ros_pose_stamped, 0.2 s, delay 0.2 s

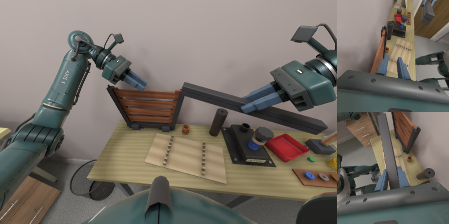R 338 -224 318, 26 64 -72, 94 -35 2, 25. L 502 70 296, -10 -78 -62, -99 14 -1, 24. Base. Head -3 41. Camera 114 -5 496, 75 -4 -65, -6 -100 0
right_pose: {position: {x: 0.3384, y: -0.2237, z: 0.3181}, orientation: {x: -0.762, y: -0.530, z: -0.310, w: 0.204}}
right_gripper: {position: 0.0253}
left_pose: {position: {x: 0.5024, y: 0.0704, z: 0.2962}, orientation: {x: 0.589, y: -0.679, z: 0.291, w: 0.328}}
left_gripper: {position: 0.0238}
base: {forward: 0.0000, left: 0.0000, turn_left: 0.000}
head: {pan: -0.059, tilt: 0.713}

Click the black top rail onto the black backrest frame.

right_pose: {position: {x: 0.3264, y: -0.2228, z: 0.3134}, orientation: {x: -0.762, y: -0.531, z: -0.309, w: 0.204}}
right_gripper: {position: 0.0013}
left_pose: {position: {x: 0.4359, y: 0.1370, z: 0.3033}, orientation: {x: 0.588, y: -0.680, z: 0.289, w: 0.329}}
base: {forward: -0.0001, left: -0.0001, turn_left: 0.000}
